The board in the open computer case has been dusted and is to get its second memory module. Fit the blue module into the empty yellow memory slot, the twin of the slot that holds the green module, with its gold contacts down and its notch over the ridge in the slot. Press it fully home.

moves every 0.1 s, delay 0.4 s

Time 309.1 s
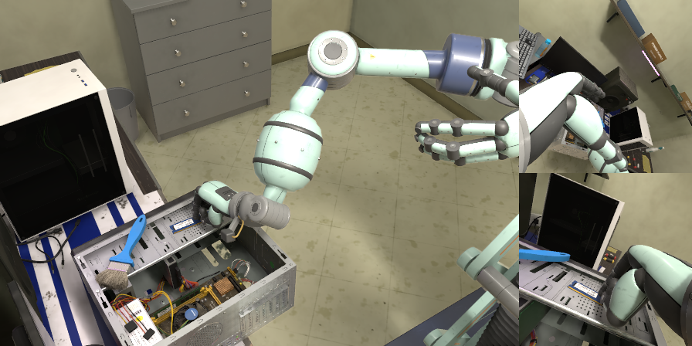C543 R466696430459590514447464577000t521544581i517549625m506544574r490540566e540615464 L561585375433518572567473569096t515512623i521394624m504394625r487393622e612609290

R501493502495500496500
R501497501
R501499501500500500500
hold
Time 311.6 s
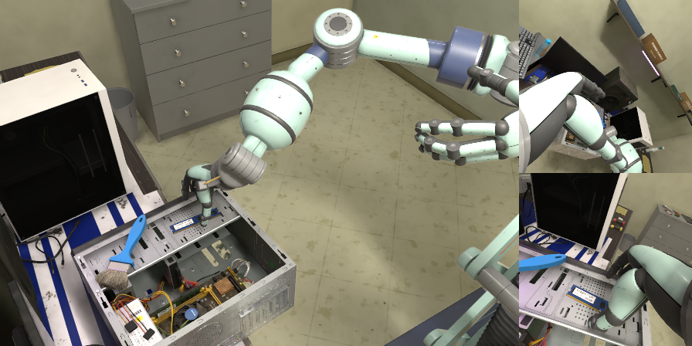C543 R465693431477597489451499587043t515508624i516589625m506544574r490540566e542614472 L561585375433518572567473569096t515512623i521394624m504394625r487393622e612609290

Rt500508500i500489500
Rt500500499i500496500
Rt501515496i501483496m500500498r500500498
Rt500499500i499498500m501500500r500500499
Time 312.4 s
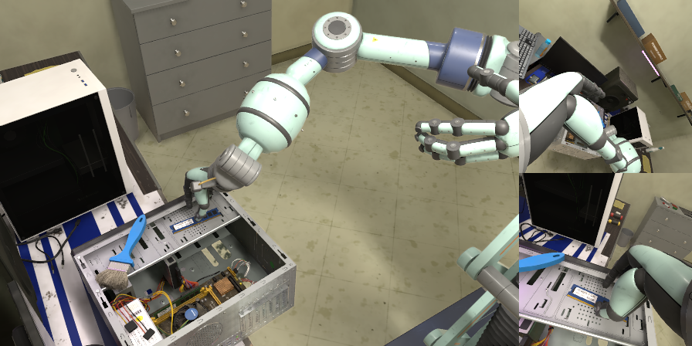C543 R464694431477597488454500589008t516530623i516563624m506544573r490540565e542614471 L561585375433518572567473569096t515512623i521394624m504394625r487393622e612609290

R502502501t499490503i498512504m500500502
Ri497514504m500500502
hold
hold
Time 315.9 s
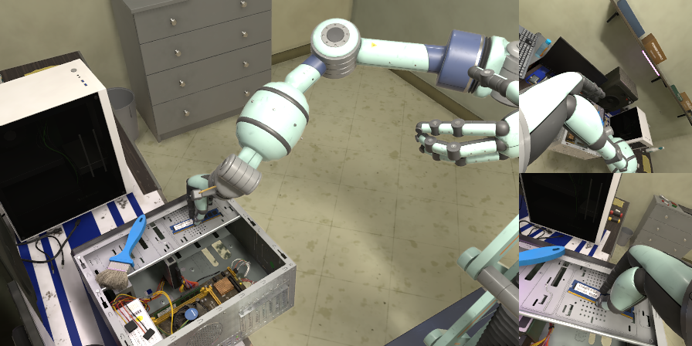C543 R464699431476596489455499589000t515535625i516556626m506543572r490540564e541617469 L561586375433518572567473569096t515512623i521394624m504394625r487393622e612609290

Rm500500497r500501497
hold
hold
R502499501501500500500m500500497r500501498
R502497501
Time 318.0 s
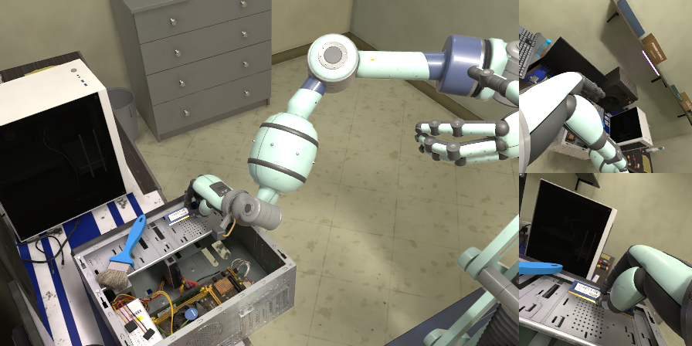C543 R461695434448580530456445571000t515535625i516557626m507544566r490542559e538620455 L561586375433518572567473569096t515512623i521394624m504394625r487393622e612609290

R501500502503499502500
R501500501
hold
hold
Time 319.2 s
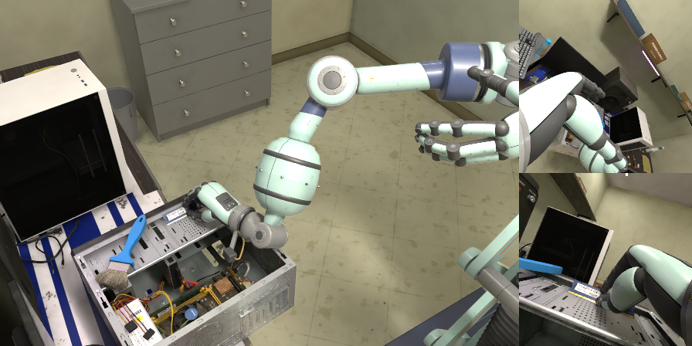C543 R461697436436566538461428558000t515536625i516557626m507544566r490542559e538625451 L561586375433518572567473569096t515512623i521394624m504394625r487393622e612609290

Rm500500499r500500499
R501499501
hold
hold
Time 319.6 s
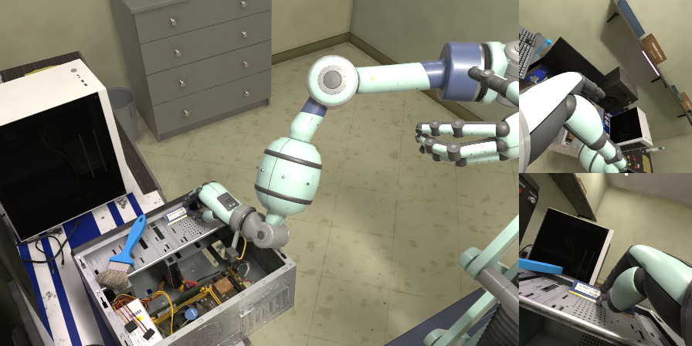C543 R461697436435566538461429558000t516536625i516557626m507544567r490542559e538625452 L561586375433518572567473569096t515512623i521394624m504394625r487393622e612609290

Rt500501500i499502500
Rt499500500
Rt500499500i499502500
Rt500499500i499502500
Ri500502500
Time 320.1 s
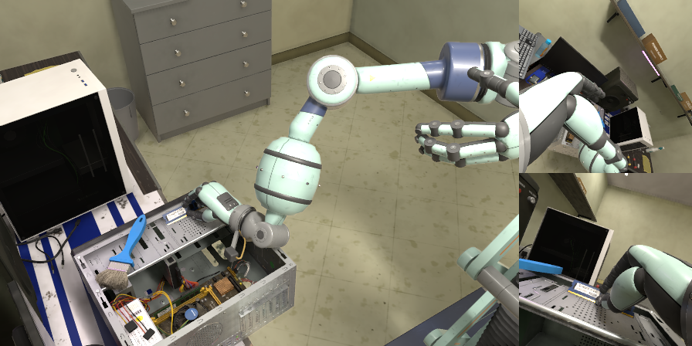C543 R461697436435566538461429558000t516536625i516558626m507544566r490542558e538625451 L561586375433518572567473569096t515512623i521394624m504394625r487393622e612609290

Ri500502500
Ri500502500
Ri499503500
Ri499504500
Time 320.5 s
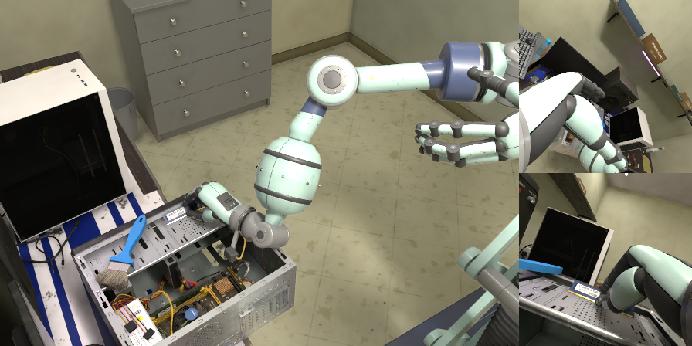C543 R461697436435566538461429558002t516536625i516561626m507544566r490542558e538625451 L561586375433518572567473569096t515512623i521394624m504394625r487393622e612609290

Ri499504501
Ri499505501
Ri500504500
hold
R501499502499500499500i500504500
R500498504496500497500i499504501
R499498505494500496500
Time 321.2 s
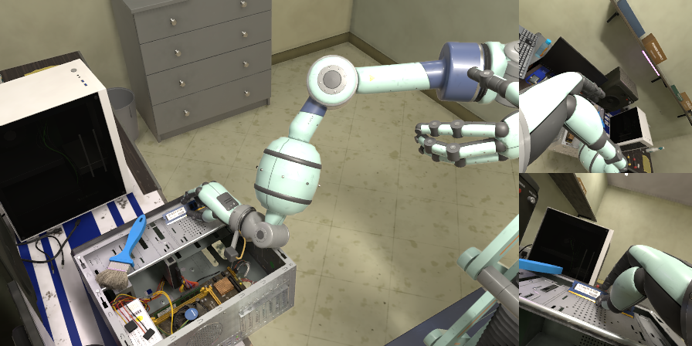C543 R461697436435566538461429558005t516536625i515566627m507544566r490542558e538625451 L561586375433518572567473569096t515512623i521394624m504394625r487393622e612609290

R498498506493500495500
R498498506492500494500
R497497506492500494500i500501500
R498498505493499495500
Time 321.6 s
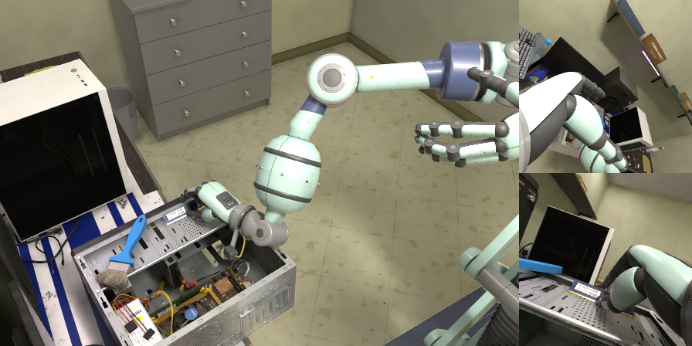C543 R460697436437569535459432561007t516535625i514571627m507544566r490542558e538623454 L561586375433518572567473569096t515512623i521394624m504394625r487393622e612609290

R500498504495499497500t500501500
R501498503
hold
hold
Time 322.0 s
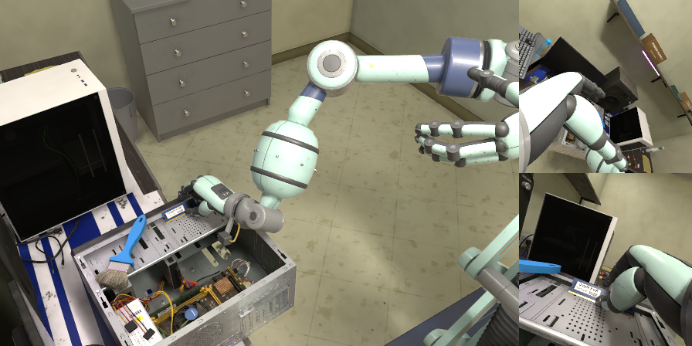C543 R459697438443578527454443568008t516535625i514572628m507544566r490542558e539620460 L561586375433518572567473569096t515512623i521394624m504394625r487393622e612609290

R504496503495500496500t499498500i501487498m500499505r500499506
R507494505489500492500t499497500i501488498
R510493510486500491500r500499506e505497525
R513496514486499491500m500500502r500499503e508502530
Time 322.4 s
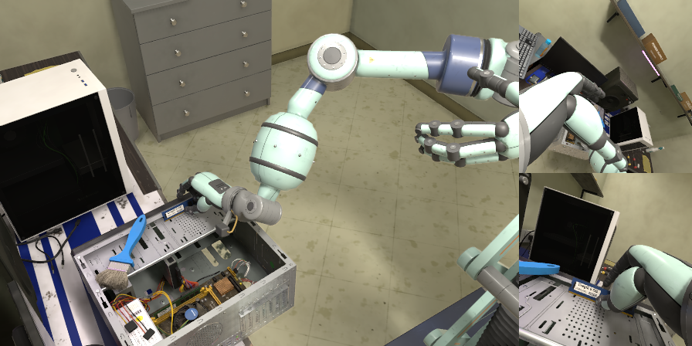C543 R459697438444579524453446570007t516536625i514573628m507544566r490542558e539620461 L561586375433518572567473569096t515512623i521394624m504394625r487393622e612609290

R515498517486499491500m500500502e510502529
R515498516486499491500m500500502
R511498513486499491500m499500502
R507498510487499492500m499500502
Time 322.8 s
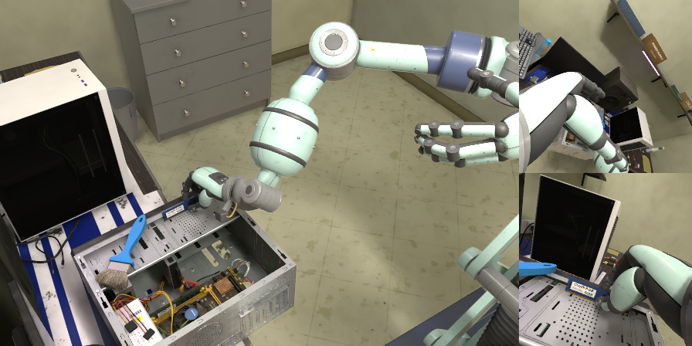C543 R462696440453588511448463577004t515533625i515561626m507543570r490541565e543617474 L561586375433518572567473569096t515512623i521394624m504394625r487393622e612609290

R504499506492500495500
R502499502
hold
hold
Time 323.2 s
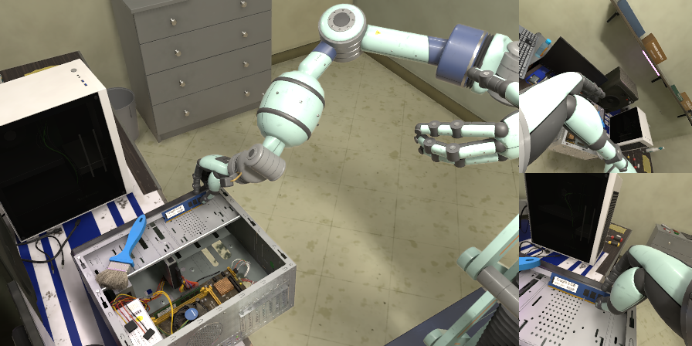C543 R467696445464593491444486582004t515533625i515561626m506543573r490540566e549616488 L561586375433518572567473569096t515512623i521394624m504394625r487393622e612609290

Rt500503500i500497500
Rt500507500i501494500
Ri501493500
Rt500507499i501493499
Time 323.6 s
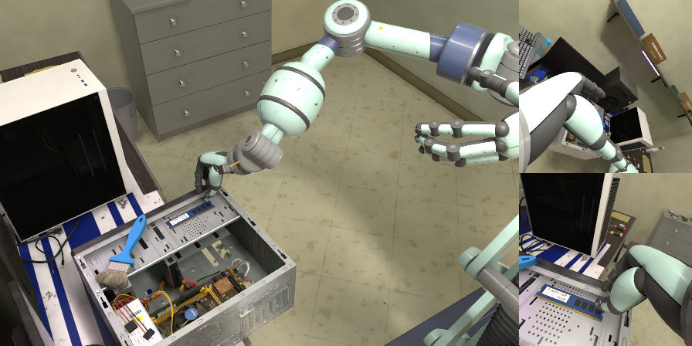C543 R468695446467594487444492582004t515533625i515561626m506543574r490540566e550616489 L561586375433518572567473569096t515512623i521394624m504394625r487393622e612609290

hold
Rt501509497i502490497m500500499r500500499
Rt501510497i502490497m501500497r500500497
Rt501506498i501494498
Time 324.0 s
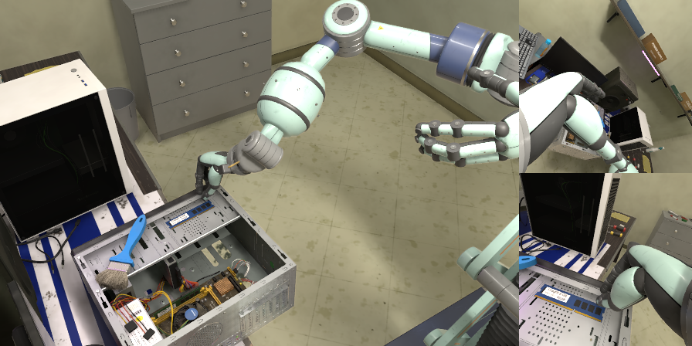C543 R468695446467594487444491582000t515539625i516557626m506543574r490540566e550616489 L561586375433518572567473569096t515512623i521394624m504394625r487393622e612609290

Rt500504499i500496499m500500497r500500497
Rm500500497r500498497
Ri500495498m500500498r500498497
Rr500498497
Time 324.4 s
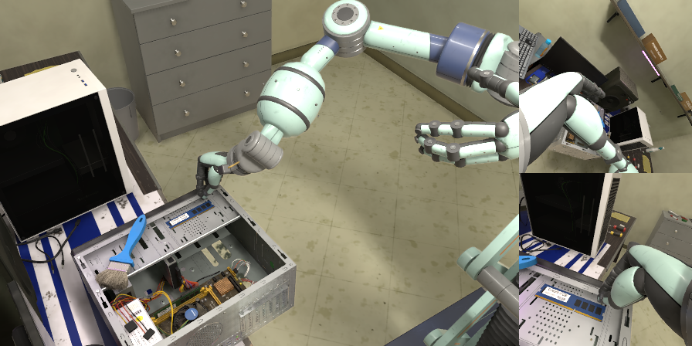C543 R468696446467594487444491582000t515542624i517552626m506543572r490540564e550616488 L561586375433518572567473569096t515512623i521394624m504394625r487393622e612609290

hold
hold
hold
hold
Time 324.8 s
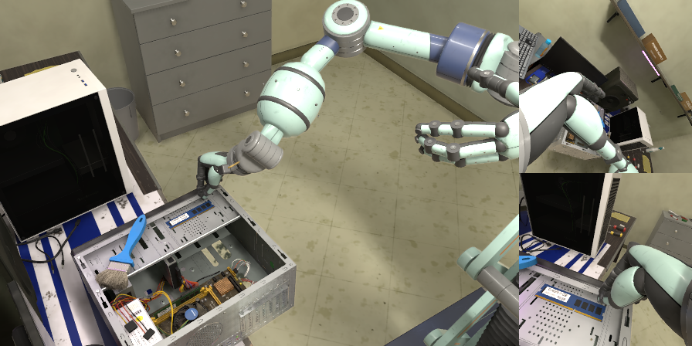C543 R468695446467594487444491582000t515541625i516552626m506543569r490539560e550616488 L561586375433518572567473569096t515512623i521394624m504394625r487393622e612609290

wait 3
R500499498503500502500t500496500i499504500m500500506r500502507
R499499495506500503500t500493500i499507500
R498499490510501505500t500493500i499507500
R497498487513501506500r500501502
R496498485515501507500
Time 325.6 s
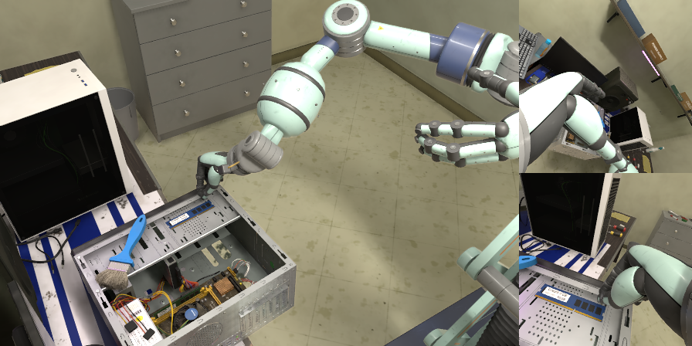C543 R468695446466593489444490582000t515541625i516553625m507543570r490538560e549616488 L561586375433518572567473569096t515512623i521394624m504394625r487393622e612609290

R496498486515501507500
R496498486515501507500
R496498487514501507500
R497499489512501506500
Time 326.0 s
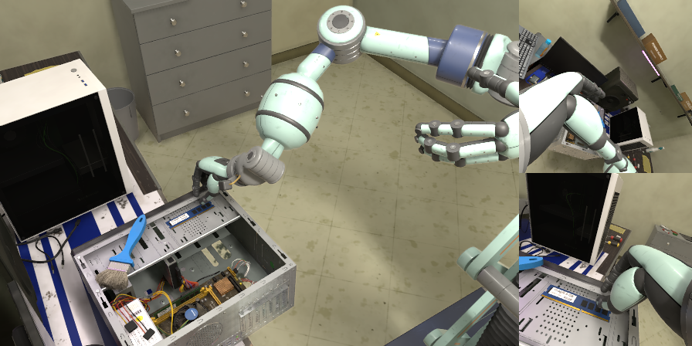C543 R466695442460592503446474580002t514534625i516560625m507543575r490540566e544617477 L561586375433518572567473569096t515512623i521394624m504394625r487393622e612609290

R499499493508501504500
R500499497504500503500
hold
hold
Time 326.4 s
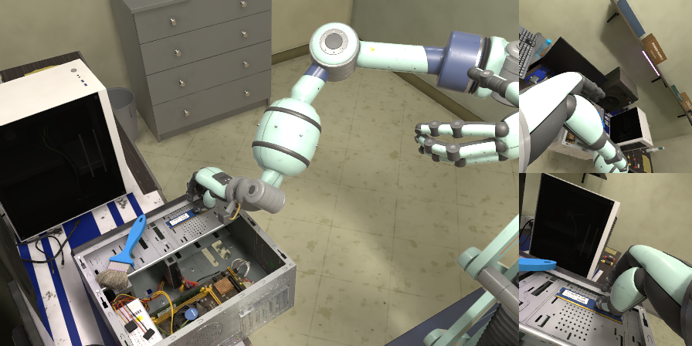C543 R463695436451584524451451572002t515534624i516560625m507543575r490540566e540619464 L561586375433518572567473569096t515512623i521394624m504394625r487393622e612609290

hold
Rt501499500i500501500
Rt515505499i499514502m499500502r500500501
Rt538521491i499540499m498512532r500499516
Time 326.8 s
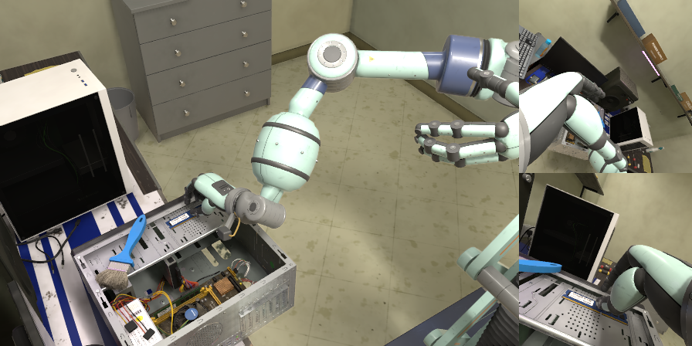C543 R462695435449582527452447570002t515534624i516560625m507543575r490540566e539620461 L561586375433518572567473569096t515512623i521394624m504394625r487393622e612609290

Rt547539476i502564485m496556551r497525547
Rt534550462i510564472m497600527r493577547
Rt504552457i511540476m499595492r493598516
Rt491534471m502554476r496574486
Rt491514489i503506494m502511492r499530482
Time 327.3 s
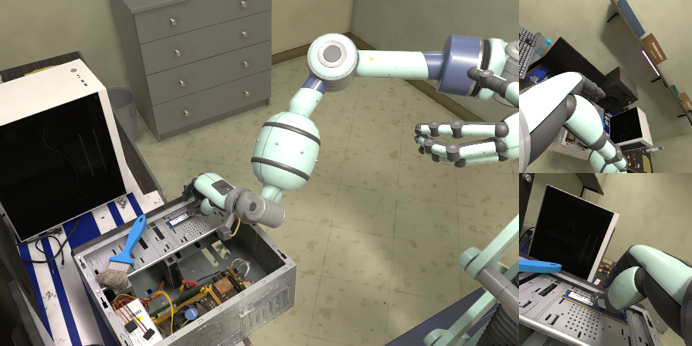C543 R462695435449582527452447570007t543545621i515588627m505547596r490538577e539620461 L561586375433518572567473569096t515512623i521394624m504394625r487393622e612609290

Rt500498502i498492508m501492507r500509492
Rt498485510i492462525m499453521r501481512
Rt488472514i491429527m500412501r504434515
Rt475460508i495426515m502410463r506406483
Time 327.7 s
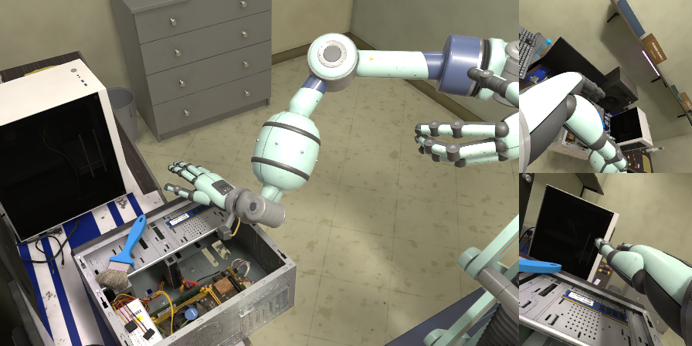C543 R462695435449582527452447570028t560602574i526640601m504650605r483637606e539620461 L561586375433518572567473569096t515512623i521394624m504394625r487393622e612609290

Rt467459497i499447500m503446454r506428449
Rt477472492i501473496
Rt486485496i500491498m500497491
Rt494493498i501495499m500499494r500500494
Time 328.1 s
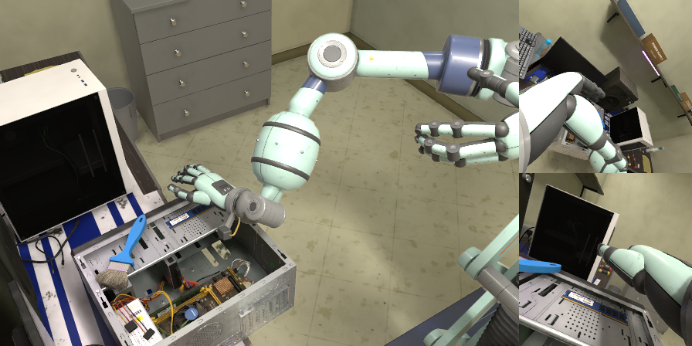C543 R462695435449582527452447570000t551582588i516588628m504576620r486592620e539620461 L561586375433518572567473569096t515512623i521394624m504394625r487393622e612609290

Rt497497498m500500495
R502500501t498498499
R502502500t499499498
R502504500501500499500
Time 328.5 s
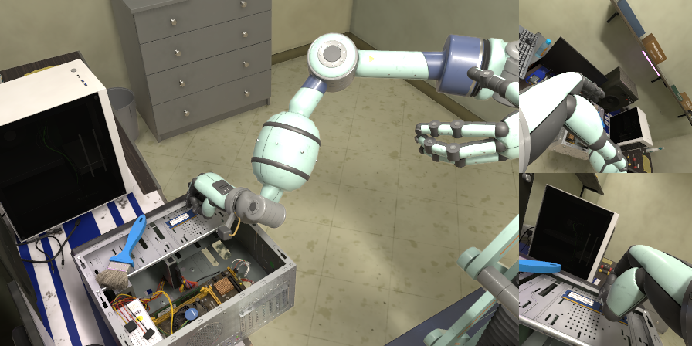C543 R462695435449582527452447570000t523547582i517551626m506543579r490540567e539620461 L561586375433518572567473569096t515512623i521394624m504394625r487393622e612609290

R501505501
R501505501
R502504501500501500500
hold
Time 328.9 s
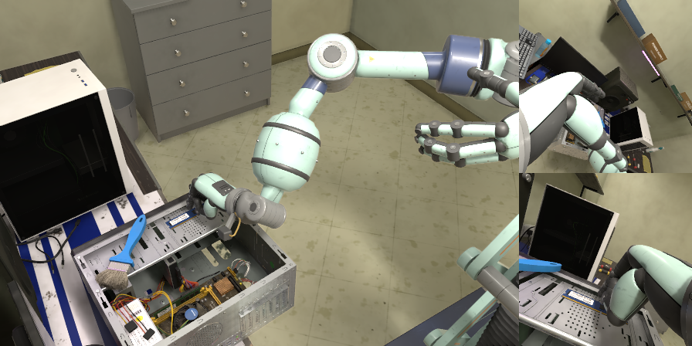C543 R462696435450582527452447570000t521544580i517548625m506543575r490540566e539621461 L561586375433518572567473569096t515512623i521394624m504394625r487393622e612609290

hold
hold
hold
hold
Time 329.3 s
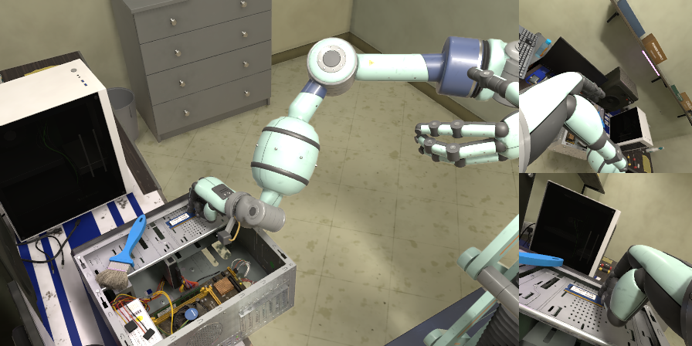C543 R463698435450582528452447570000t521544580i517548625m506543575r490540566e539622460 L561586375433518572567473569096t515512623i521394624m504394625r487393622e612609290

R501500501
R501501501
R501503501
R501503501
R501503501
R501503501500499500500
R502499501500500500500
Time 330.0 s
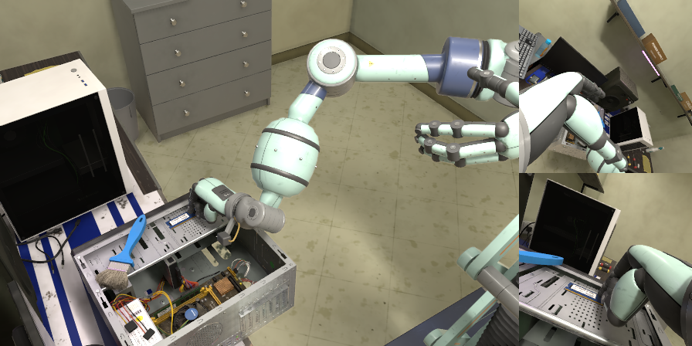C543 R462698435450582528452447570000t521544580i517548625m506543575r490540566e539622459 L561586375433518572567473569096t515512623i521394624m504394625r487393622e612609290

L501500501
hold
hold
hold
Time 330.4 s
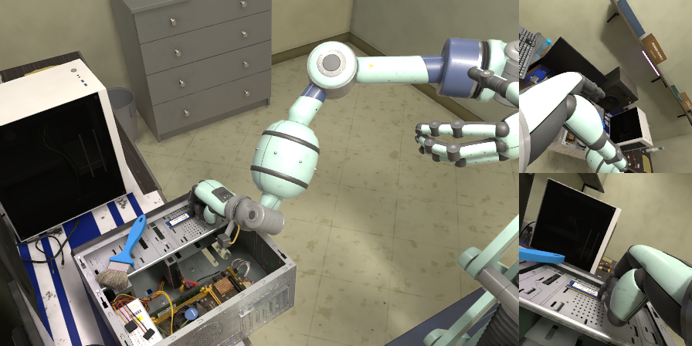C543 R462699435450582528452447569000t521544580i517549625m506543575r490540566e539623459 L561586375433517572567473569096t515512623i521394624m504394625r487393622e612609290

Ri499499500
hold
R501500501500499500500 L501499501
R502500500
